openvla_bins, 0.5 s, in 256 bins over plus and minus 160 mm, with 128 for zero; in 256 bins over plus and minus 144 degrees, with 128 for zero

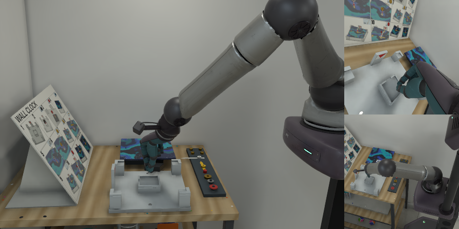R -68 162 957, -4 96 29, -56 -26 79, 0, tips 15 42 125, 17 53 126, 6 43 70, -10 40 63, -21 39 57. Base. Camera 1352, 4 -96 -28

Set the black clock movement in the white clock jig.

130 105 166 130 106 133 23 127 114 129 126 142 129 128 128 131 128 128 131 128 128 128 128 128 128
